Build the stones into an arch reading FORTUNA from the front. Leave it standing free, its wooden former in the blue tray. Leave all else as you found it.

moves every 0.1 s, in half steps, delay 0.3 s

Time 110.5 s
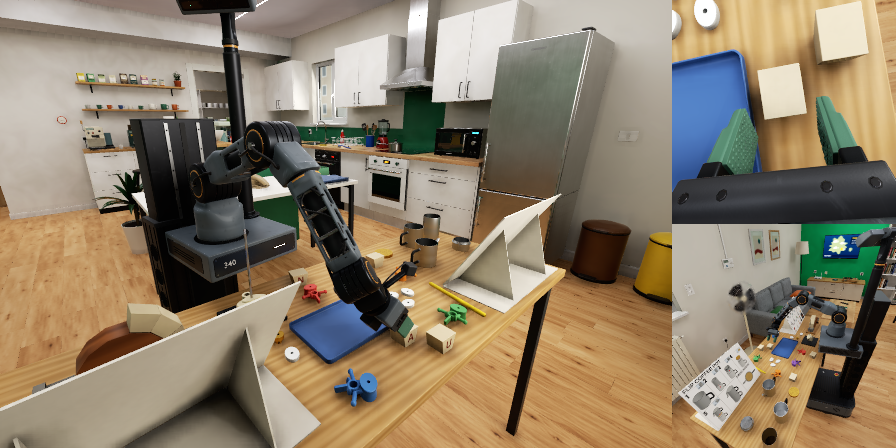C518 R535612405550577540562501422057e467513424

hold
R507512504
R515522510
R518528513
R517526515
R516524512501500498500
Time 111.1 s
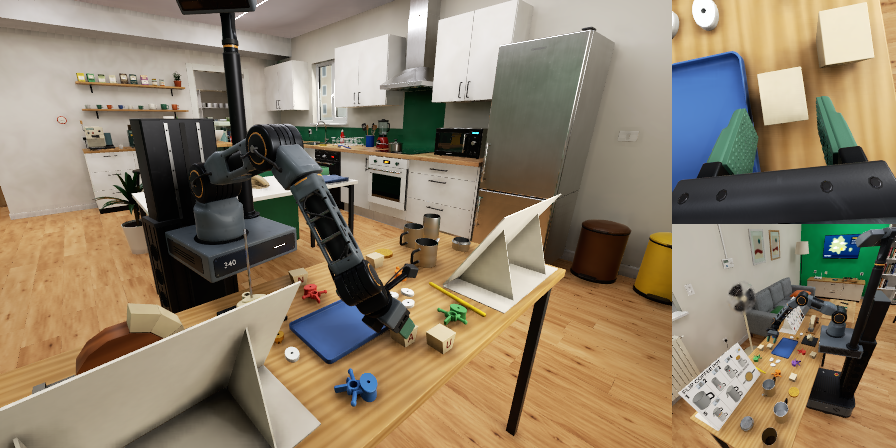C518 R536614405550577540562501422057e468516425

R513522511
R508512506
hold
hold
hold
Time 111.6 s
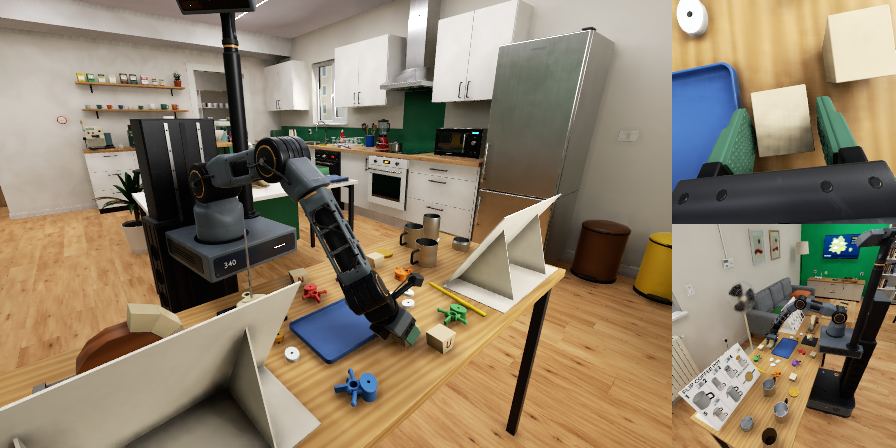C518 R540621409550576541563501422057e471521425

R500500500500500500476
hold
hold
hold
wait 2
R498484499
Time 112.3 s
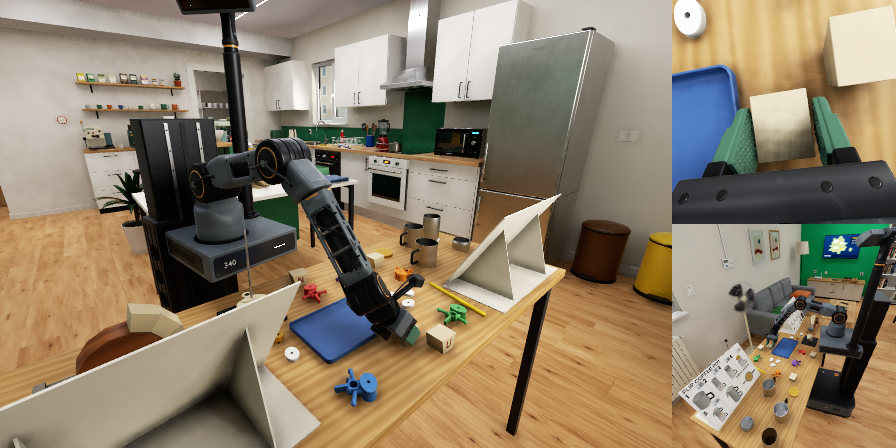C518 R541621409550576541562501422045e471521426

R498458499
R483436498496496498500
R453430499494490495500
R429432499490484493500
R414440498487480491500
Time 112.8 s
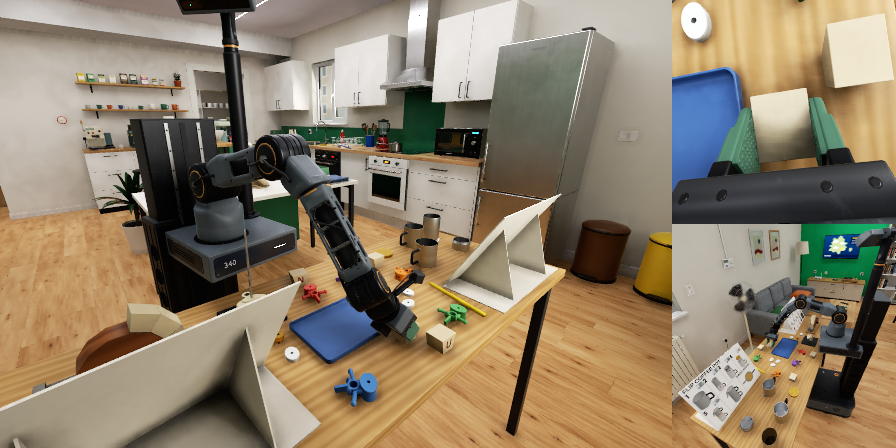C518 R540615409550576541563500422045e469514427

R407444499487478491500
R407446499487478491500
R406446496485476490500
R405448493483472489500
R405454489482470487500
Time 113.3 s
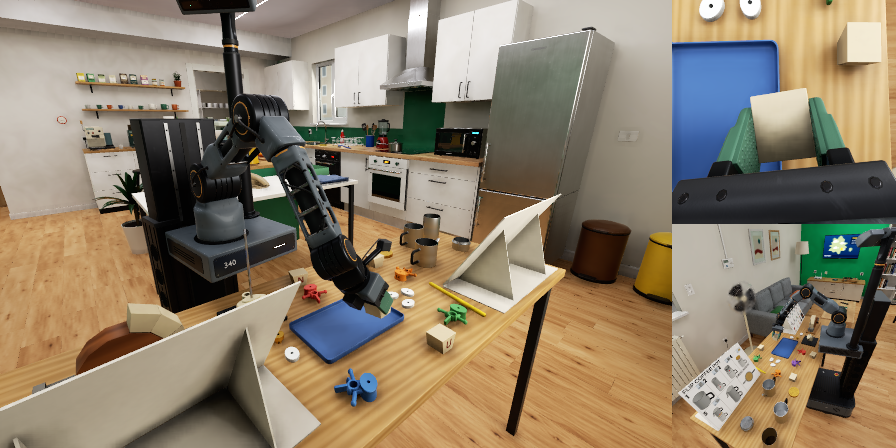C518 R519598408550577540574486434045e455494428

R401458484478468485500
R401464480477464484500
R401466475475460483500
R399470470473456482500
R400474468472454480500
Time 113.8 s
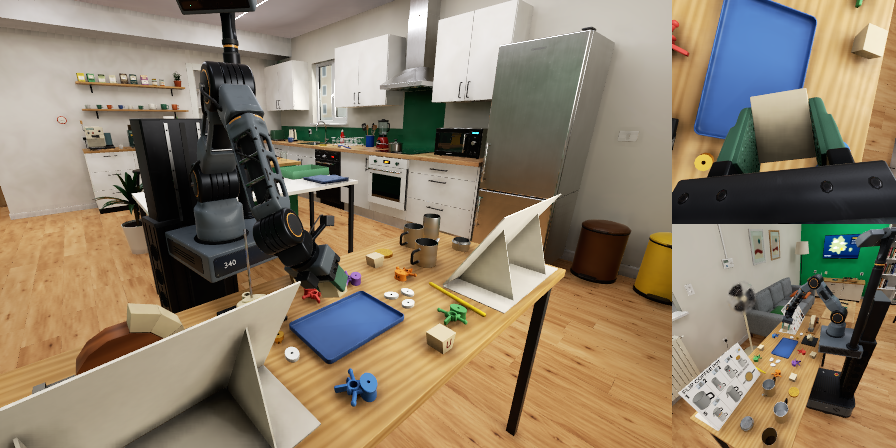C518 R491584404550577539586463464045e438481431

R400476464470454479500
R399480461469452478500
R401484460469450478500
R401486457467448477500
R401486456467446477500
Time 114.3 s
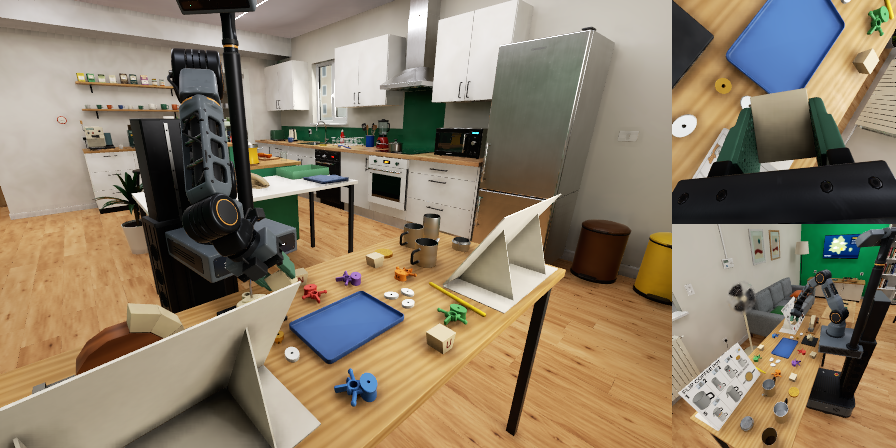C518 R466577396549578539583444508045e424476432

R401488456467446477500
R401490456465446476500
R404490455466446474500
R404492455466446474500
R400498455465446476500
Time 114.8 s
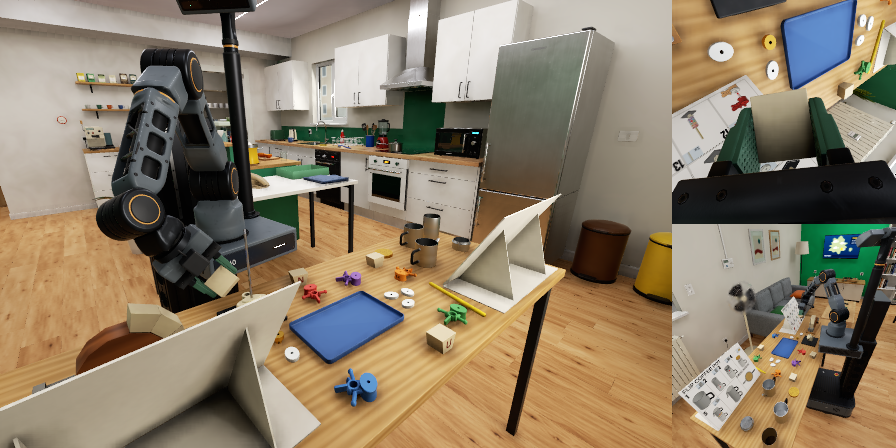C518 R440574384548579539551439561045e413478428

R400508459469448478500
R401518462470452479500
R402532463470454479500
R407544467474456480500
R410552474477460484500
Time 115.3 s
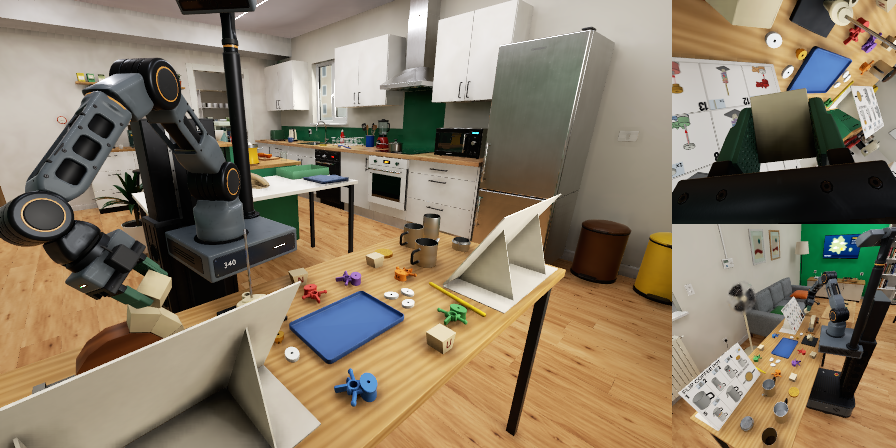C518 R413573372548579538499457590045e401486420

R413558477478462485500
R415562478478464485500
R416566476478466485500
R423566480479468488500
R437562487483472489500
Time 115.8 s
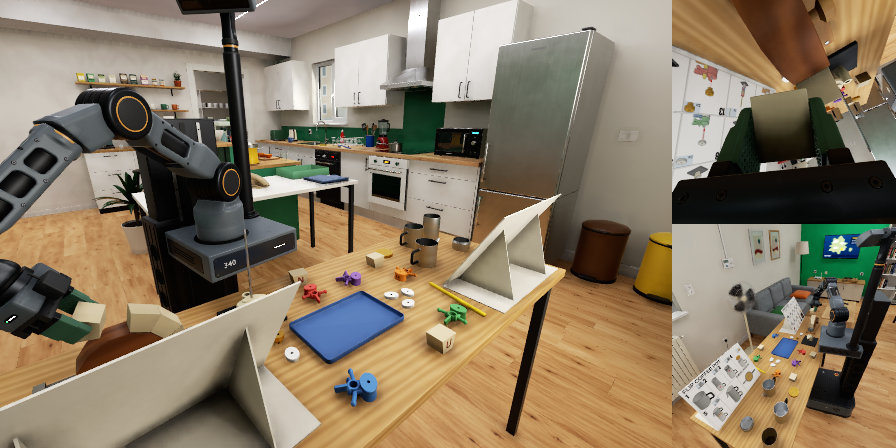C518 R386588363547579539455484588045e388503411

R464556496488480492500
R495550506
R509536509
R506514505
hold
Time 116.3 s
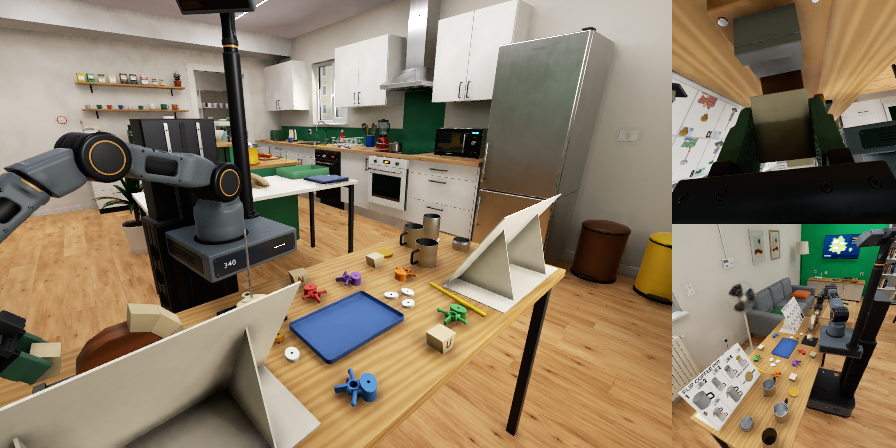C518 R373602360547580539437499577045e381519406

hold
R500500500
R504504500
R511508501
R513512502
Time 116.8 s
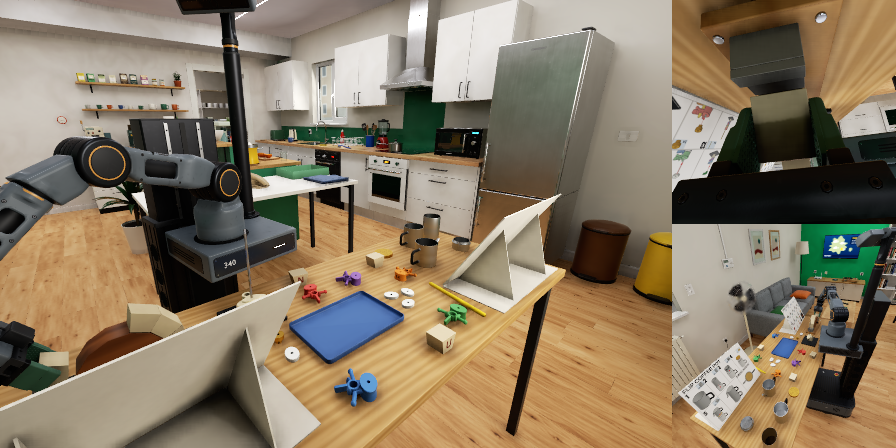C518 R374606361546580539437499577045e381519406

R508514502
R503514499
R499514497
R498510499
hold
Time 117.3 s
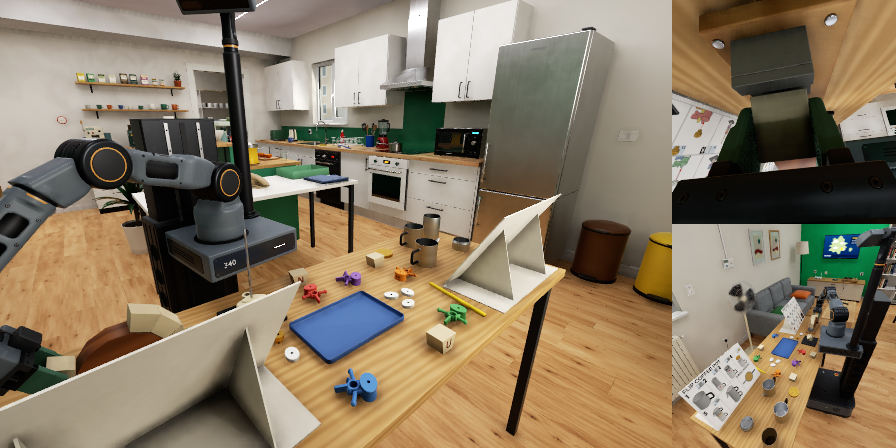C518 R376609362546580539437499577045e382520405

hold
R500500500500500500521
hold
hold
hold
hold
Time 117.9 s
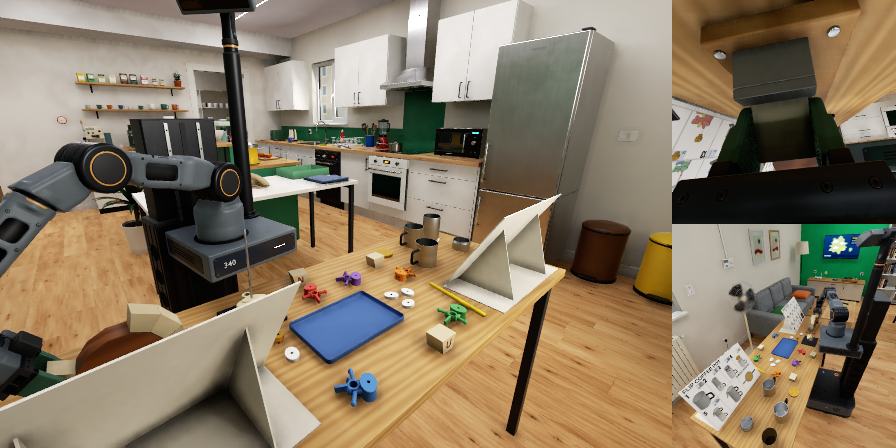C518 R376610361546580539437499577045e381521405

hold
R496490496
R484472488
R476452481
R477438480
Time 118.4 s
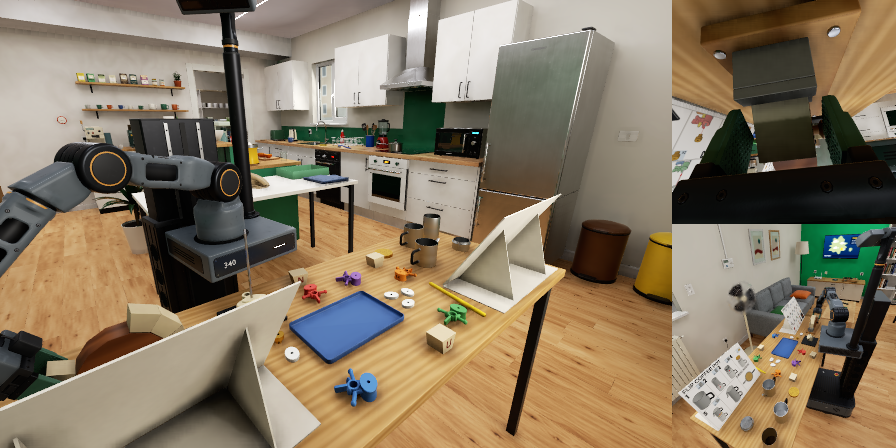C518 R376610361547580539437499577066e381521405

R495432491
R525430508499500497500
R555436525497502496500
R572446535496502496500
R579452539496502496500
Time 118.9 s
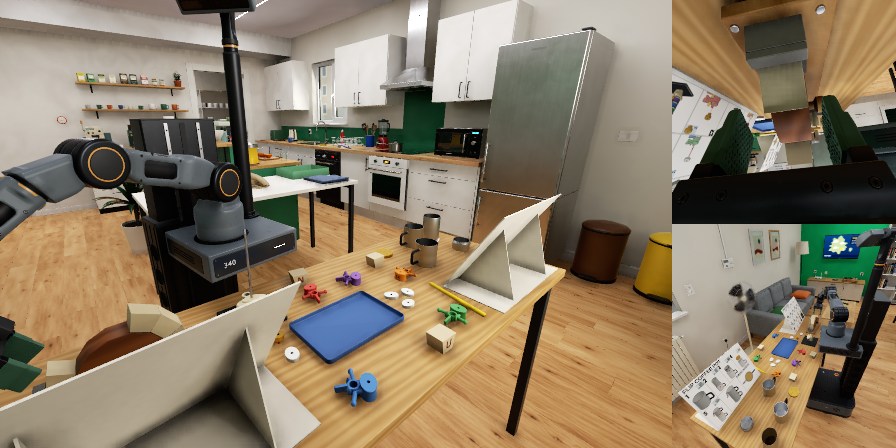C518 R373595358547580538437500577066e382514407

R582454541498502495500
R584458542498500495500
R586462543496500494500
R590468544496502494500
R590474544496502496500
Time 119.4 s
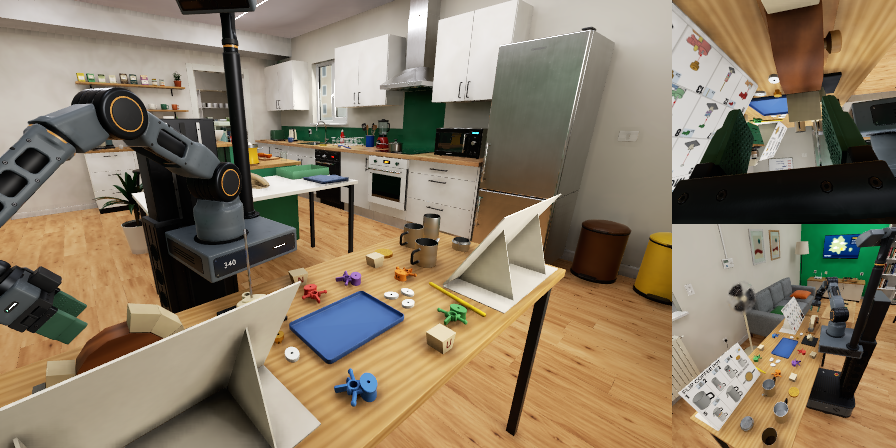C518 R393581368550579535438505579066e393492417

R590480544496502496500
R591486545498502495500
R590492544498500495500
R590494544496500494500
R591498545496502496500
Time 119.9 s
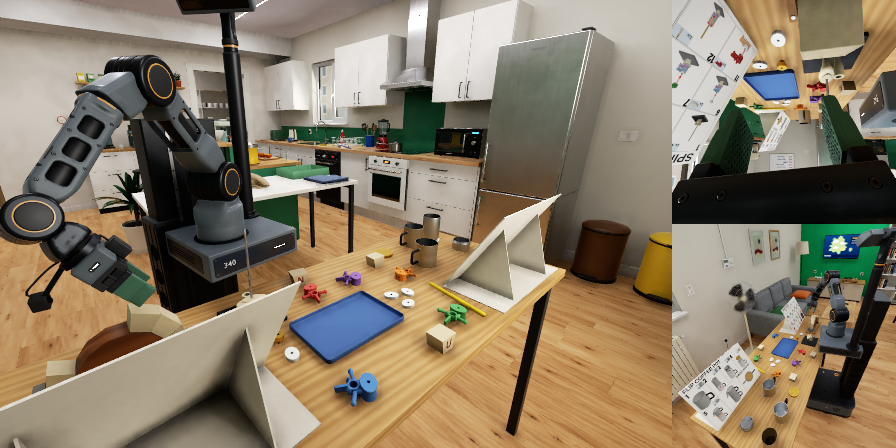C518 R417574381554578531440511579066e404478429

R588502543496502496500
R577504538498502495500
R561502530
R539502520499500497500
R516502508
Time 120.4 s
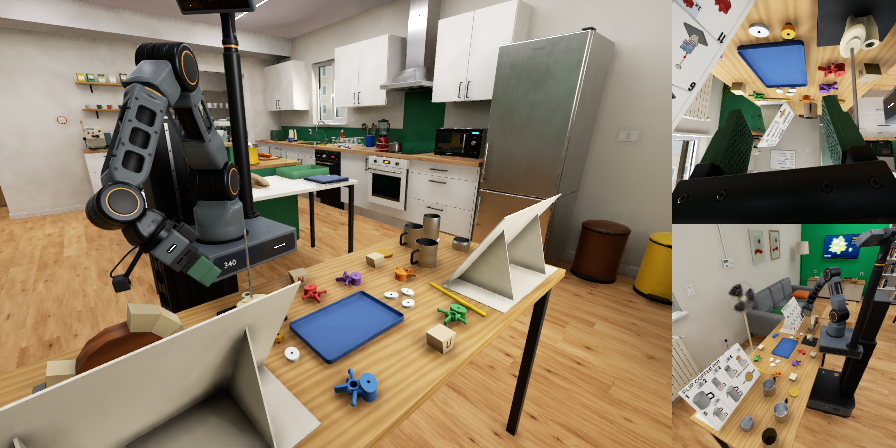C518 R441573393558577528441516579066e413472437

R504500502
hold
hold
B497500500
B486500502
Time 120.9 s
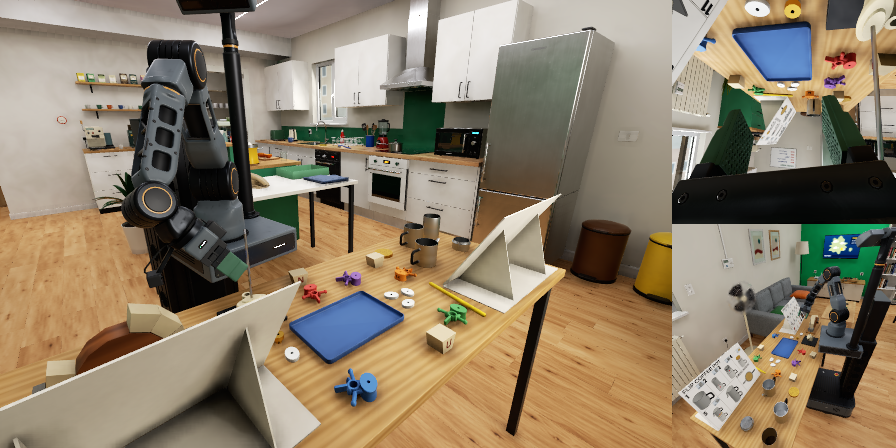C518 R448573397559576527442517579066e415471439

B472500504
B459500506
B450500508
B443499510
B442499510
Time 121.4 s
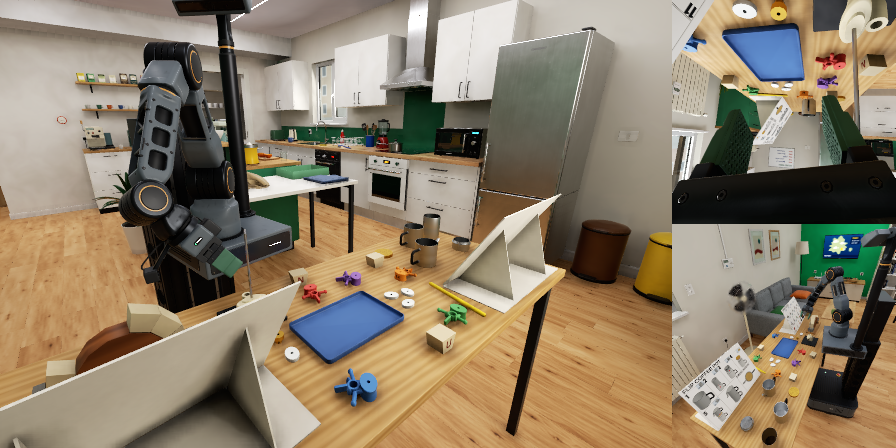C518 R439573407559576528441517579066e407471446

B443500508
B451500505
B460500506
B473500505
B487500502
